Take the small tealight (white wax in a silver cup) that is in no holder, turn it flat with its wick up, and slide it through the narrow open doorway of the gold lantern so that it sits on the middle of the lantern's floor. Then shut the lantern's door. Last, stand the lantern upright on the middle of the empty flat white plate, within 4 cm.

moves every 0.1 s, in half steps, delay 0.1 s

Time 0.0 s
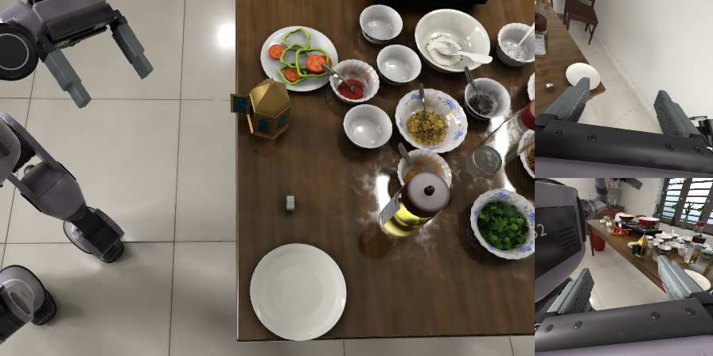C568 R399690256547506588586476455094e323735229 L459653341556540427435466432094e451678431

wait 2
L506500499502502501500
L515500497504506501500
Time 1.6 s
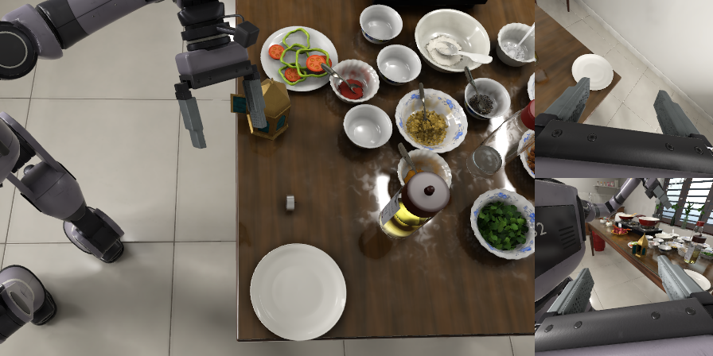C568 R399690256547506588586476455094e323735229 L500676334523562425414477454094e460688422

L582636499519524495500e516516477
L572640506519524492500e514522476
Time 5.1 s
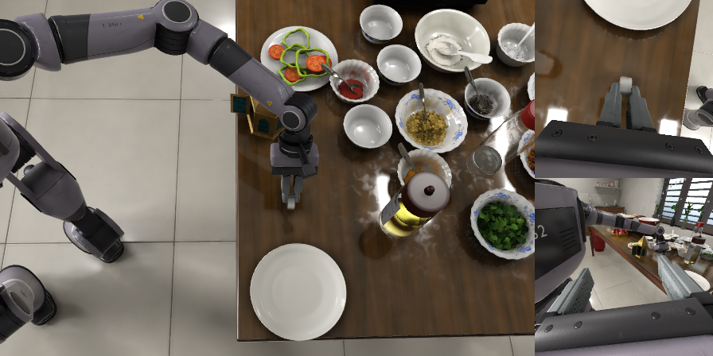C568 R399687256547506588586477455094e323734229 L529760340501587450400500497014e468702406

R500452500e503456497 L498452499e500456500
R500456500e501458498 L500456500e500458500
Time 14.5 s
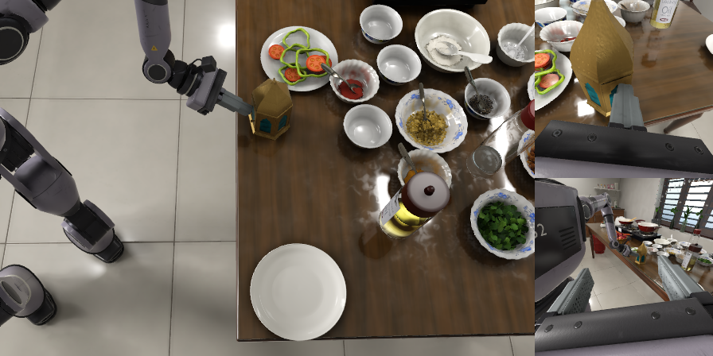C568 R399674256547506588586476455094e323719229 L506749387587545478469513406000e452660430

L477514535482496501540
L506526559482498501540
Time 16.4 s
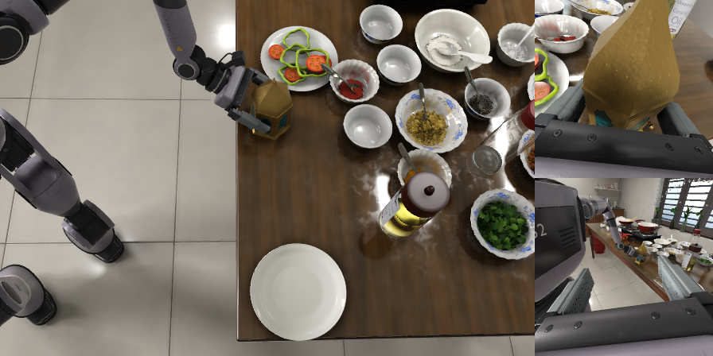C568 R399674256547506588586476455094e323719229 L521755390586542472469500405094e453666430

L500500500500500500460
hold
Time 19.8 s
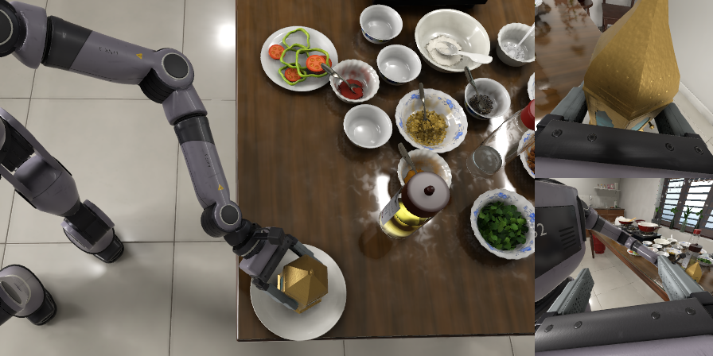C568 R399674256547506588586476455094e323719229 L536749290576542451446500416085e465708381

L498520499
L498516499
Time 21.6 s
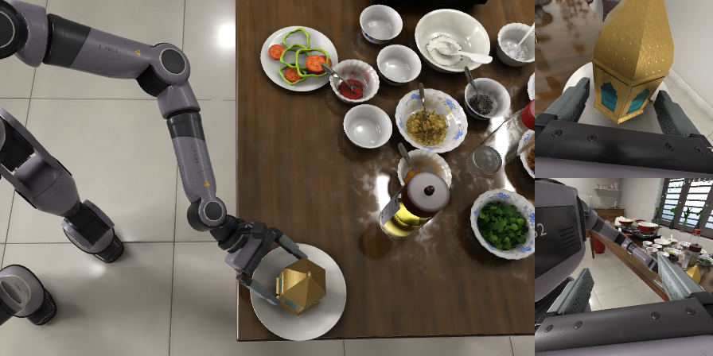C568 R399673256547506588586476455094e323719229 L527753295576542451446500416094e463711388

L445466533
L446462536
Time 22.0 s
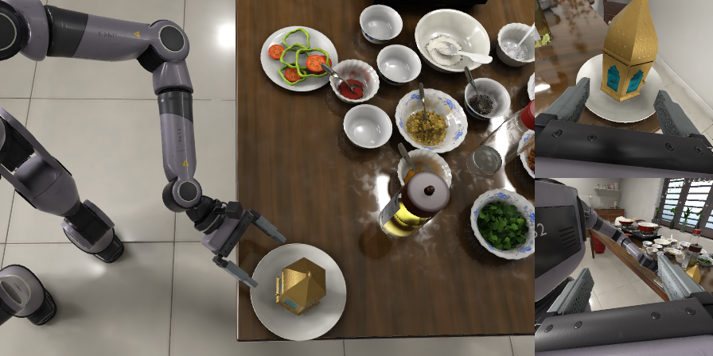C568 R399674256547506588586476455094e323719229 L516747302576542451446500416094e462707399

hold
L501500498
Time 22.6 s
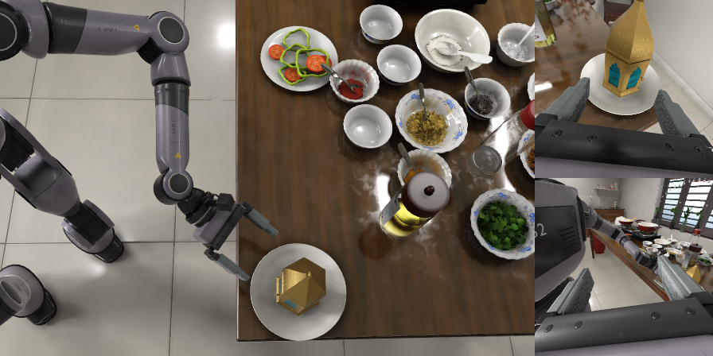C568 R399674256547506588586476455094e323719229 L513745304576542451446500416094e462706401

hold
hold
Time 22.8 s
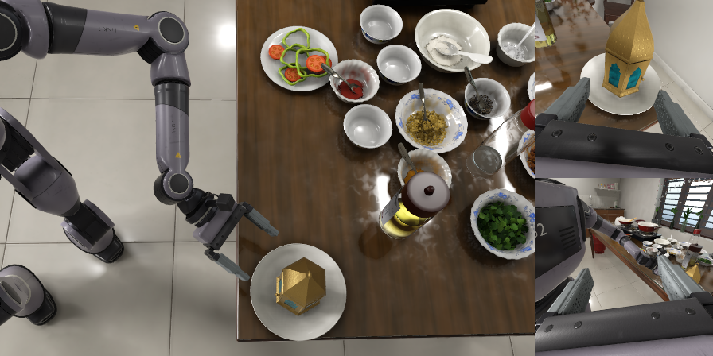C568 R399674256547506588586476455094e323719229 L513745304576542451446500416094e462706401

hold
hold
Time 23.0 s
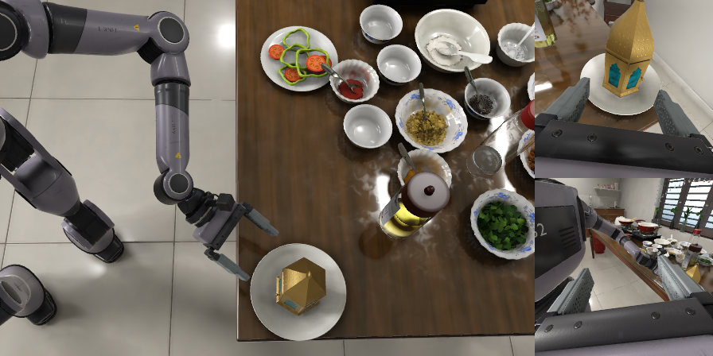C568 R399674256547506588586476455094e323719229 L513745304576542451446500416094e462706401

done
